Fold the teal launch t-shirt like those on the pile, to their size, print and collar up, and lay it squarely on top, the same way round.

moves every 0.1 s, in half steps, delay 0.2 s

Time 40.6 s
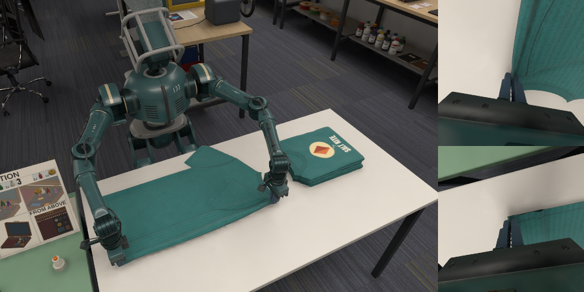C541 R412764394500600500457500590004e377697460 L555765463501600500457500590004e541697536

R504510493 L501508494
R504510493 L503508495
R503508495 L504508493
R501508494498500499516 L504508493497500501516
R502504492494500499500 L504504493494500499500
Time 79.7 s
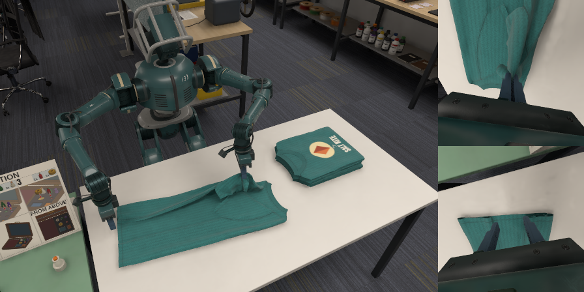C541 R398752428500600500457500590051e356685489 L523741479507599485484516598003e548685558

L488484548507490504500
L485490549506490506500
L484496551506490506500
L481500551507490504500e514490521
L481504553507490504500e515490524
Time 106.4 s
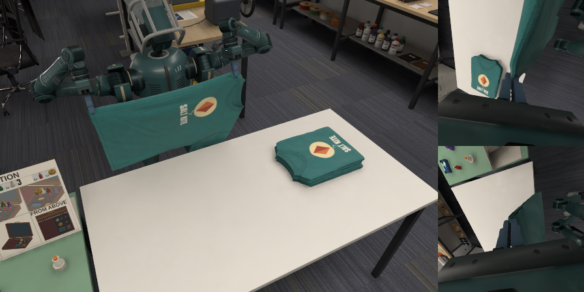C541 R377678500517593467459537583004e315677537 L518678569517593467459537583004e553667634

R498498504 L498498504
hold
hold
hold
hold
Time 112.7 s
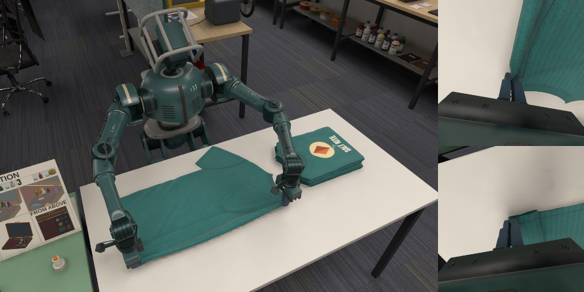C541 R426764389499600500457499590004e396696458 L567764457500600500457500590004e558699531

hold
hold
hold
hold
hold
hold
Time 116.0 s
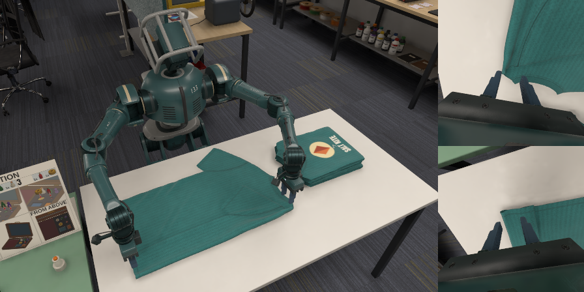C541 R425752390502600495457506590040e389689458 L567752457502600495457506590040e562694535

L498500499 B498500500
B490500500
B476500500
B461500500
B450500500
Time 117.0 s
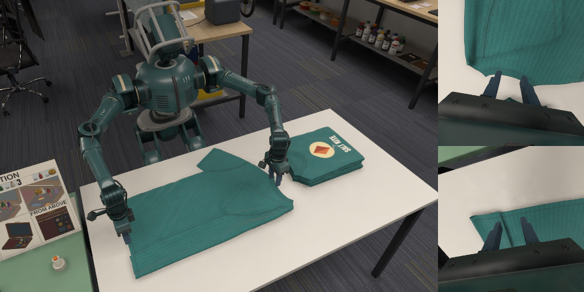C541 R413752416502600495457505590040e375689486 L555752484502600495457505590040e549694564

hold
hold
hold
hold
hold
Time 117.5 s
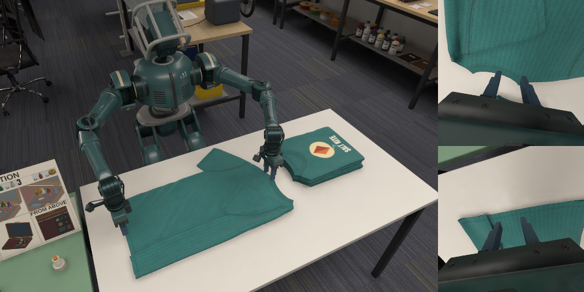C541 R411752420502600495457505590040e374689489 L553752488502600495457505590040e547694566

hold
R495500513 L484500517
R490500527502500501500 L469500533502500501500
R488500535 L460498544
R489502537502500501500 L456500549502500501500
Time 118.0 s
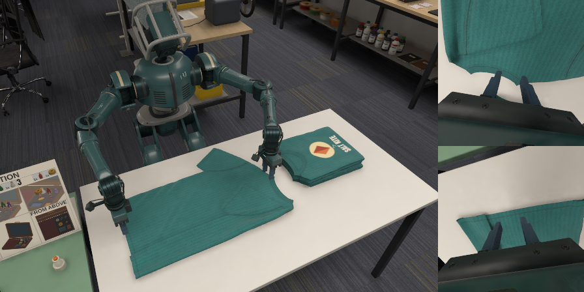C541 R410752423502600495457505590040e370688490 L549752492502600496457505590040e550694570

R486502538 L451502553
R485502540504500500500 L450502555504500502500
R485504544 L446502557e520494534
R484506546504500502500 L445502561504500502500
R484506546504500502500 L442502562504500502500
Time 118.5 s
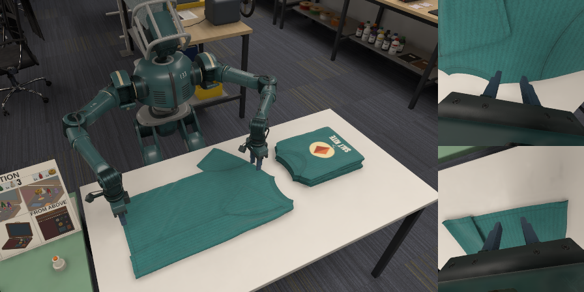C541 R407752434501600497457503590040e359687493 L536752506502600497457504590040e556694580

R484508546 L441504564
R483508548504500500500 L442504562504502502500
R483508548 L441504564504502502500e508498518
R485510549 L439504563504500502500e507498513
R484512551 L439508563e504502509
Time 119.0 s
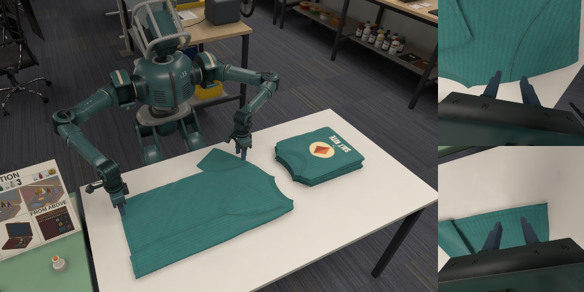C541 R402754446500600500457500590040e348686497 L520753523501600499457501590040e560694587

R482516550 L437514562e502504505
R484518546 L439518558
R487520541 L446524555
R488522535 L449528552
R489524528 L457530547
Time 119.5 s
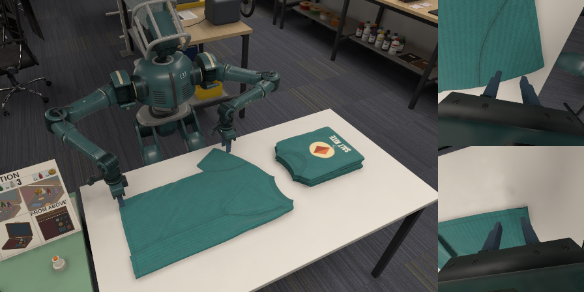C541 R398759459500600500457501590040e339688503 L504757539501600500457501590040e560695589

R491526520 L464532542
R495528513 L473534533
R495528509 L481536526
R497522505 L490528515
R499514502 L497518505
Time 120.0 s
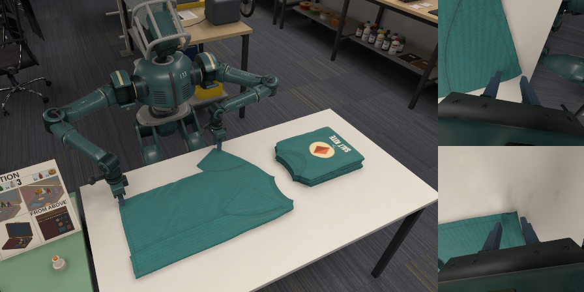C541 R396766464500600500457500590040e336691505 L495766549500600500457500590040e559701587

R500512500 L500512500
R500512500 L501510498
R500510500 L500510500
R500510500 L500510500
L500508500
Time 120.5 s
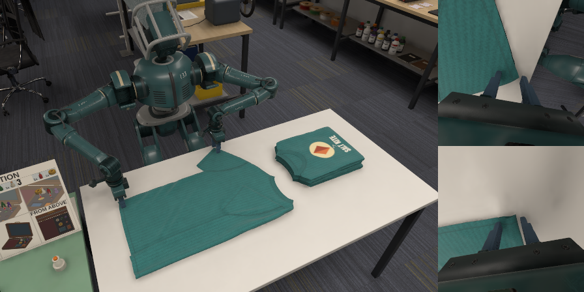C541 R396769464500600500457500590040e336692505 L494770550500600500457500590040e559703587

hold
hold
R500506500502500501495 L500506500502500501495
hold
hold
hold
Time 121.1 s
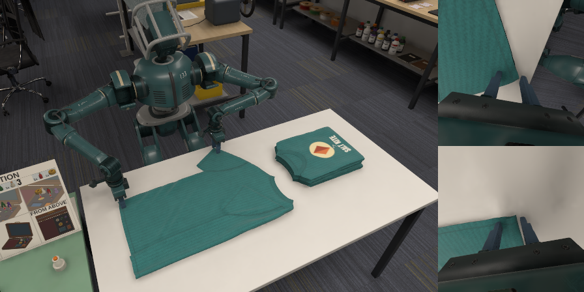C541 R396770464500600499457501590035e336692505 L494770549500600499457501590035e559703587

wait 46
R499506502502500501494 L499506502502500501493
hold
hold
L500506504
R498506504502500501495 L500506504503500499495
hold
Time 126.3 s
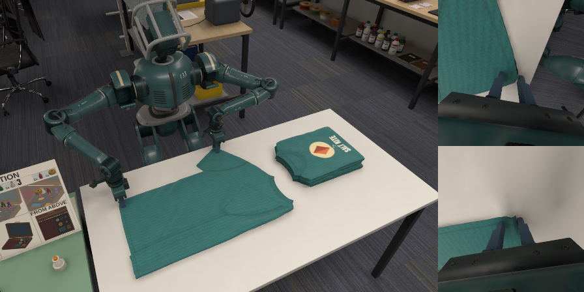C541 R396770464500600499457501590029e336692505 L494770549500600499457501590029e559703587

hold
hold
R499506502502500501494 L499506502504500502495
hold
L501506503502500501500
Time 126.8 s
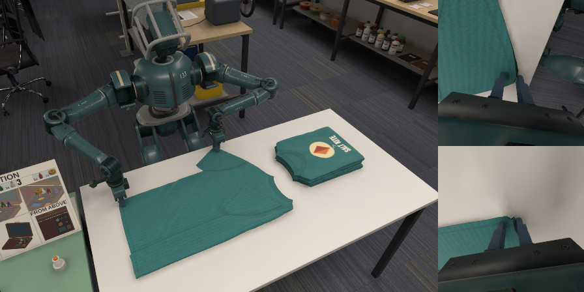C541 R396769464500600499457501590018e336692505 L494770549500600499457501590019e559703587

hold
R498506504503500499491 L499506502502500501490
R498506504503500499491 L499506502502500501490
R496506503502500501495 L500506504502500501495
R497506501502500501495e506492497
R497506501502500501495e505494496 Le499496497
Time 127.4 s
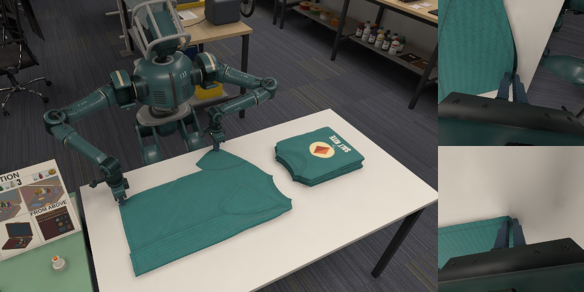C541 R396769464501600499457501590009e336692505 L494770549500600499457501590008e559703587

L499506502503500499500
hold
hold
hold
hold
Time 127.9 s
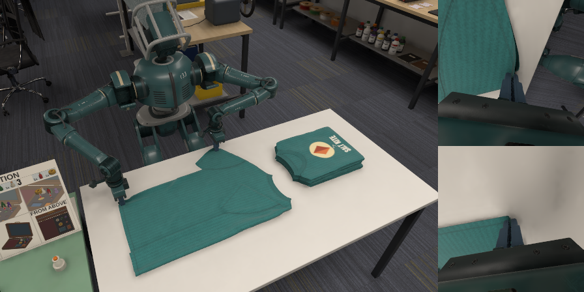C541 R396769464501600499457501590004e336691504 L494770549500600499457501590003e559702586

R499506502502500501490
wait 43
R498502504 L498502504
R498498504 L498498504
R498494504 L498494504
R497492505 L497492505
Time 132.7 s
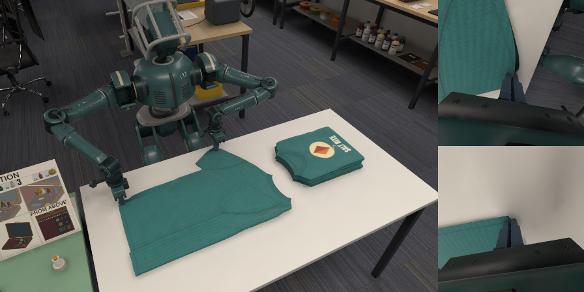C541 R395769464500600500457500590004e336691505 L494770550500600500457500590003e559702586

R494494511 L496494512
R492496519 L493496517
R491498520 L491498520
R491500520 L490500522
R490500522 L490502522
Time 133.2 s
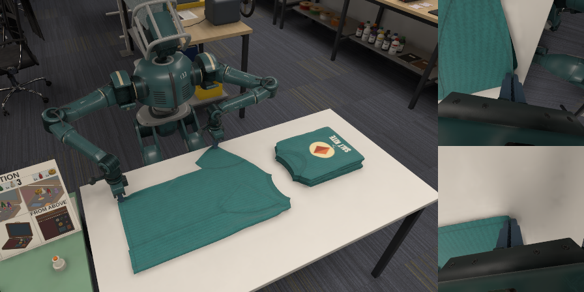C541 R394768468500600500457500590004e333691507 L493768553500600500457500590003e559702587

R490500522 L489500521
R489500521 L489500521
R491500518 L490500519
R495500513 L496500512
L500500504
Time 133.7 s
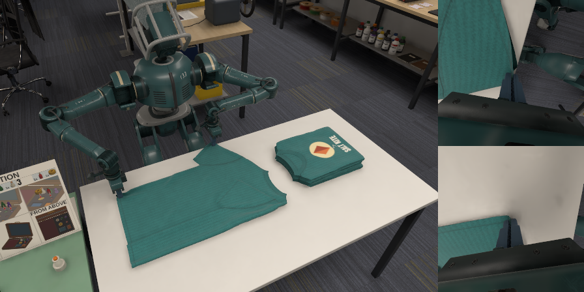C541 R391768473500600500457500590004e329692511 L490768559500600500457500590003e559703587

hold
hold
hold
B491500500
B477500500
B466500500
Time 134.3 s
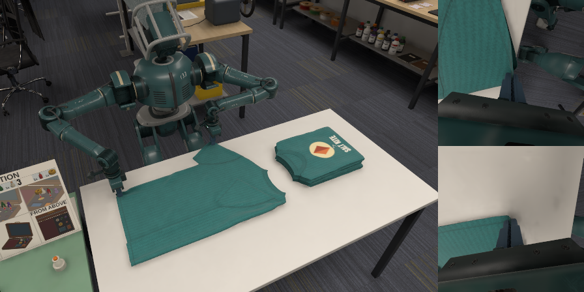C541 R391768475500600500457500590004e329692512 L489768560500600500457500590003e558703588

B467500500
B479500500
hold
hold
hold
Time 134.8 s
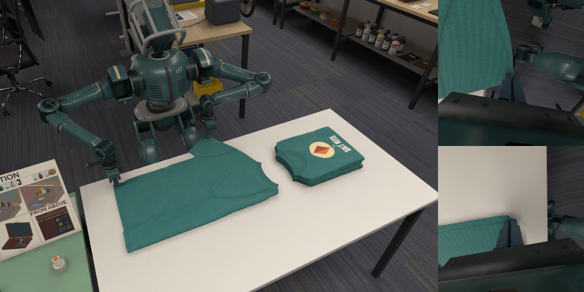C541 R385768487500600500457500590004e323692524 L483768572500600500457500590003e553703600

hold
hold
L501496498
R501494498 L502478496
R501488498 L505458491
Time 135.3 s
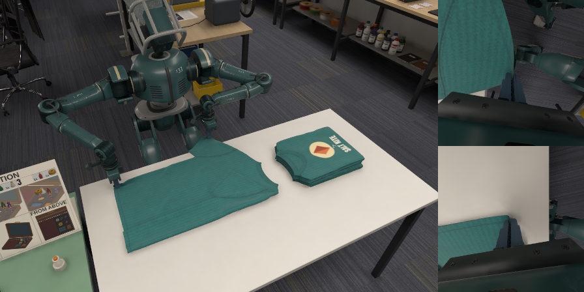C541 R385768486500600500457500590004e323692523 L484768571500600500457500590003e553703599

R502484496 L506450485
R501486494 L508448481
R502486492 L510448478
R504484493 L511448474
R505484491 L513450471
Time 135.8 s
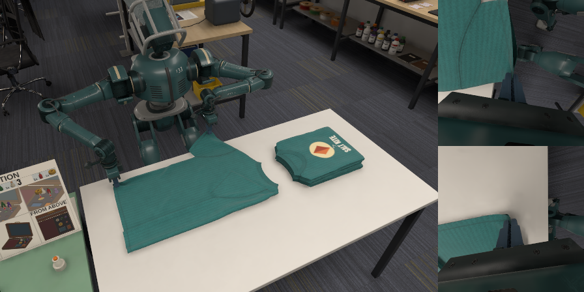C541 R386764485500600500457500590004e323691523 L486755567500600500457500590003e554696600

R505486491 L514450469
R503486490 L515452467
R504486488 L517452464
R504486488 L519452460
R506486489 L518454458e497474494
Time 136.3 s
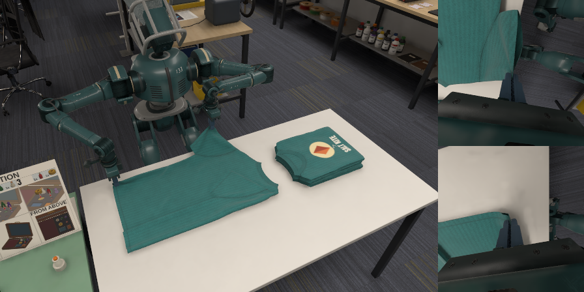C541 R387760482500600500457500590004e325690522 L490741559500600500457500590003e554689599

R505486487 L518456458e497474494
R506488485 L522456455
R508488486 L524458451
R508488486 L524458447
R507488483 L526460443
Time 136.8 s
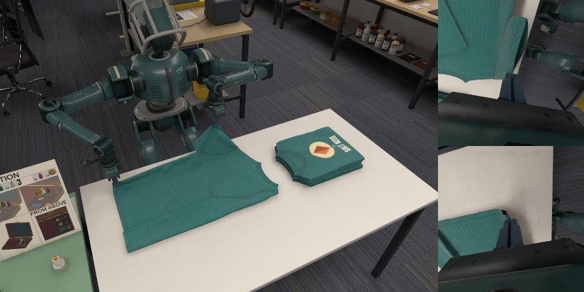C541 R388756479500600500457500590004e327689520 L496729547500600500457500590003e552683596

R508490481 L528464440
R508492481 L530472436
R508494481 L532478433
R510498481 L532496431e483496473
R510502481 L532514431497500501500e483500473
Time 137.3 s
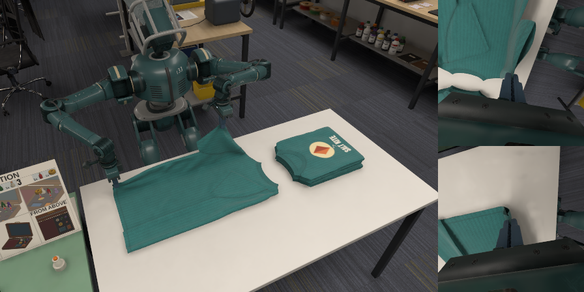C541 R391754474500600500457500590004e330688517 L503720530500600501457499590003e548680589

R508508481 L531526435
R507510483 L529532438
R507510483 L527538442
R509510484 L525540445
R506510485 L524542451
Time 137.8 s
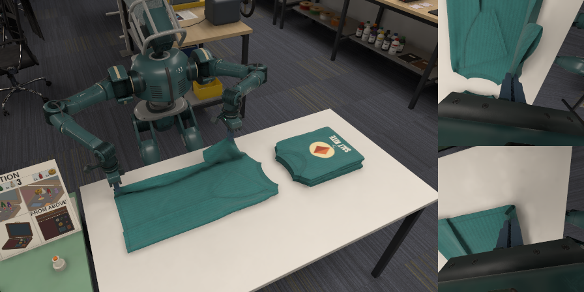C541 R393756469500600501457500590004e334688514 L512726513500600500457500590003e543683581

R506512485 L523542453
R507512488 L521544457
R506512489 L518546458
R506512489 L517546459
R504514488 L518546462
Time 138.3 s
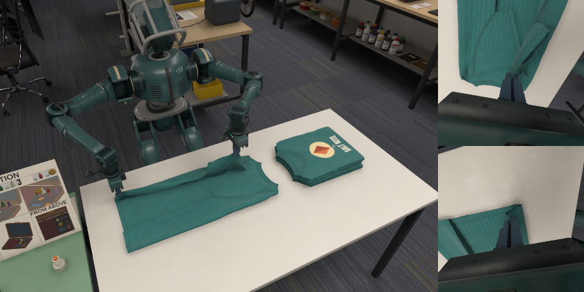C541 R395759466500600500457500590004e337689512 L518738500499600500457500590003e537689573

R503514490 L516546466
R505512491 L515548467
R505512491 L513548471e471518473
R504514493 L511550474e470520475
R503516495 L511550476e469524477
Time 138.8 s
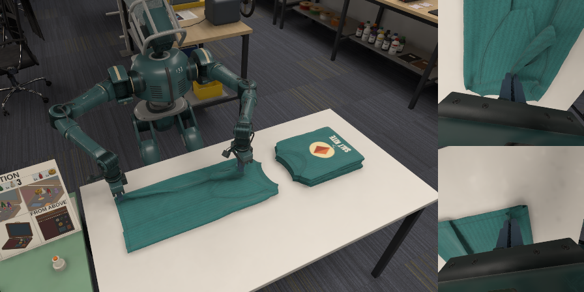C541 R396762463500600501457500590004e340690510 L522751491500600500457500590003e529695566

R501514494 L509550480e470524479
R503512495 L509548484
R502512496 L506544489
L504528493
L502510496
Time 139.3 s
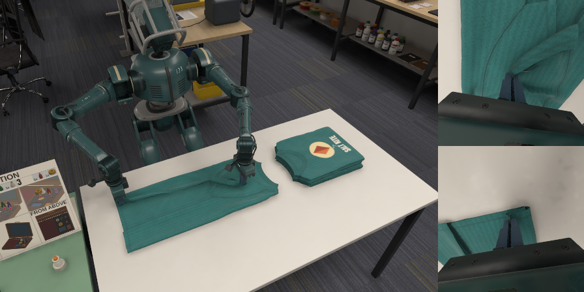C541 R397766462500600501457500590004e342691509 L524764486500600500457500590003e521701561

R500500500 L500500500
hold
hold
hold
R500500500499500502500 L502500496498500499500
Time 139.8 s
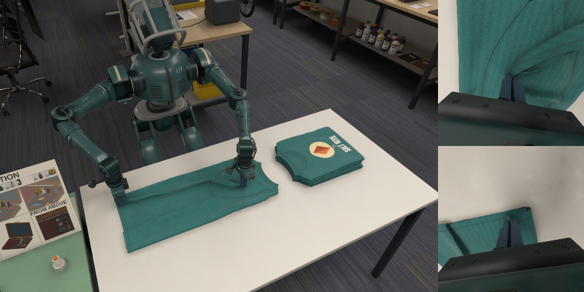C541 R397766462500600500457500590004e342691509 L524766486500600500457500590003e521702561

R501502498 L504502493495500497500
R501504498 L504504493495500497500
R501504498500500500514 L504504493495500497515
R503502495 L505502491489500494500
R506500489500500500516 L506500489486500492519
R507500488 L505500491
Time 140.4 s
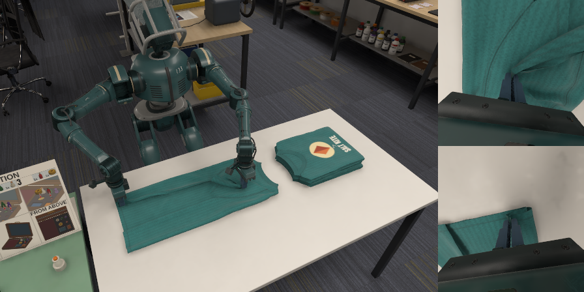C541 R397767461500600500457500590014e343692509 L525766484502600495457505590009e523702562

R504500488498500499507 L502498492496500498507
R504500488 L501498494
R504500488500500500507 L503498495500500500506
R506500489 L503500495
R506500489 L501498494
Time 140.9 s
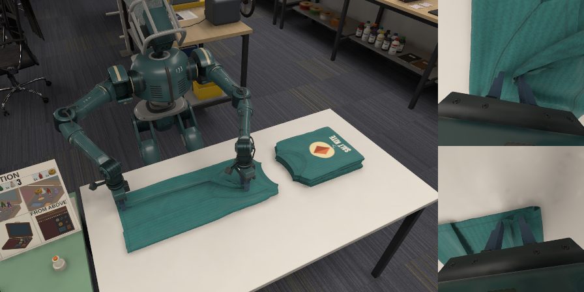C541 R398767458500600499457501590037e345692507 L526766482506599489457512590034e523702563

R509498484 L503492495
R511494479 L503486495500500500504
R511492476 L503484495
R511488476 L499480497
R509468482e516482495 L497468505504500502500
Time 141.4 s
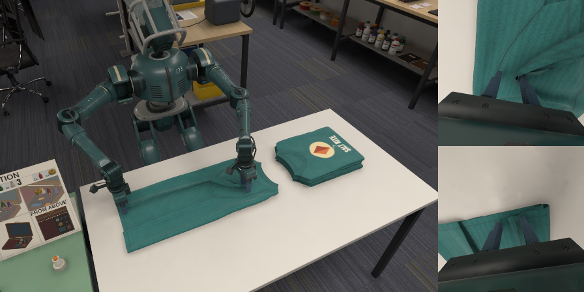C541 R400766454500600500457500590040e350692505 L527764481505599490457512590040e521701561

R509444491 L495456513507500504500
R507430495 L492448519507500504500
R506434497 L491450518507500504500e510468503
R504460497 L496470512505500503500
L498490504
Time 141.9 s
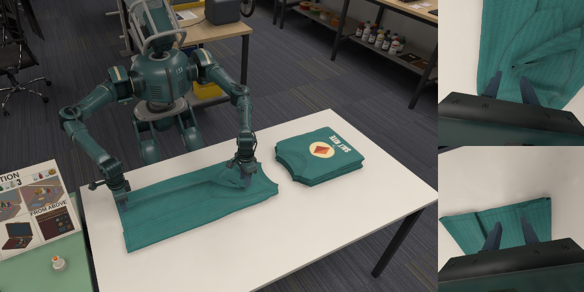C541 R403754450500600500457500590040e352686505 L526753484503600494457507590040e523695562

hold
hold
R509500509499492502500 L498500499500492500500
R518500517499482502500 L497502501500482500500
R524500522500478500500 L497502501500478500500
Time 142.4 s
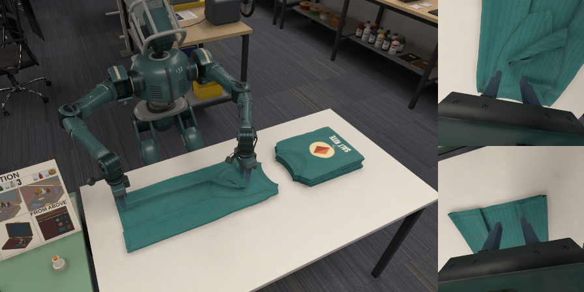C541 R403751450500600500457500590040e352685505 L525750484502600495457505590040e523694562

R525502525501476498500 L497502501500476500500
R527502526500474500500 L496500503500476500500
R527502526500474500500 L496500503500474500500
R531500528500474500500 L497500501499472502500
R531502530502472501500 L495502502501472503500
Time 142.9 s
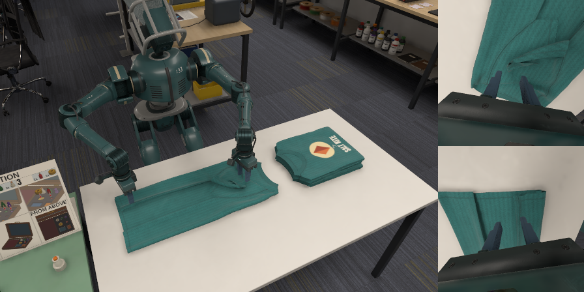C541 R410751457499600499438500578040e353685505 L524751485503600496438505579040e524694562

R530502532502470501500 L495502502502470501500
R532502533501468498500 L495502502500468500500
R535502532501468498500 L495500502500468500500
R535502532500468500500 L496500503499468502500
R536500535500466500500 L495502502499466502500
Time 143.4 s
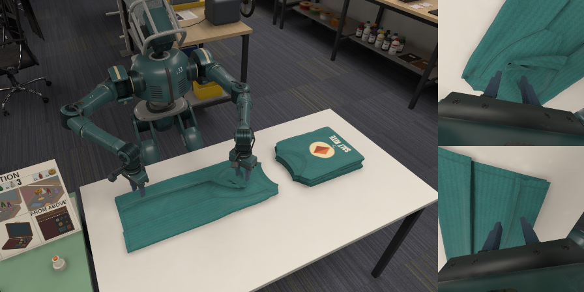C541 R418751465500600500419500558040e356685504 L523751485503600497419504558040e523695562

R537500536500464500500 L496502503500466500500
R537502536500466500500e521492495 L494502503502466501500e496494498
R537502536502466501500 L495502502501464503500
R537500536502464501500 L495500502499464502500
R539502537500464500500 L495502502500464500500
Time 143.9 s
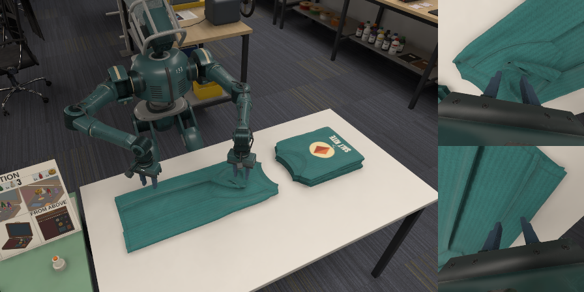C541 R428752475499600499404500529040e361684503 L522752486503600498404503529040e523695562

R539502537501464498500 L495502502500464500500
R539502537501464498500 L494502503500464500500
R539502537500464500500 L494502503502464501500
R537502536500464500500 L495500502501464503500
R537502536500464500500 L495500502499466502500
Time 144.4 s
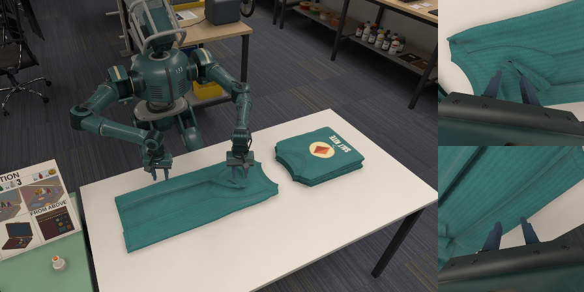C541 R439752485500600500400500495040e368684501 L520752486503600499400503495040e523695562

R537502536500464500500 L496502503500466500500
R537502536502466501500 L495502502500464500500
R536502535502466501500e535496498 L493502501499466502500e503494499
R536502535500466500500e534492500 L495502502499466502500
R536500535501466498500 L496500503500466500500
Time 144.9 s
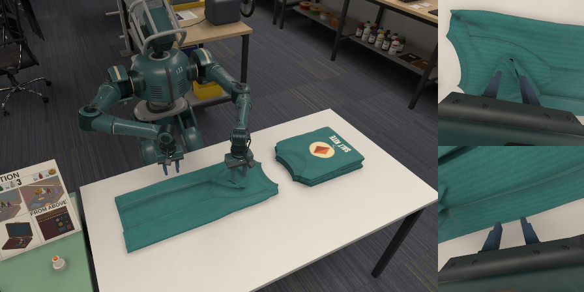C541 R449753495499600500407499463040e377685501 L519752487502600499407502462040e524695562

R535502532501468498500 L496500503502468501500
R533502531500468500500 L495500502499470502500
R533502531500470500500 L495502502499470502500
R532500529500472500500 L496502503500470500500
R529500527500472500500 L495502502502472501500
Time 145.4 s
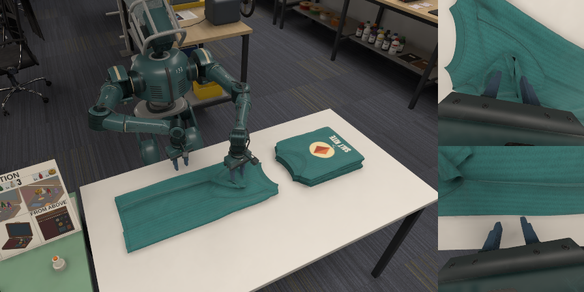C541 R459753504500600500423499436040e386685501 L517753487501600499423500436040e524695563

R529500527500472500500 L495502502502474501500
R527502526500474500500 L496500500500476500500
R525502525500478500500 L497500501500476500500
R524502522500478500500 L497502501499478502500
R521500520500480500500 L497502501499482502500
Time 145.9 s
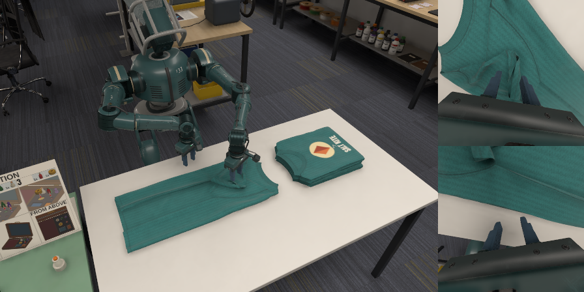C541 R466753512499600500442499419040e394685502 L516753488501600500442501419040e524696563

R512500511 L497500501500488500500
hold
R500500500501500498500 L500500500
hold
B501500499
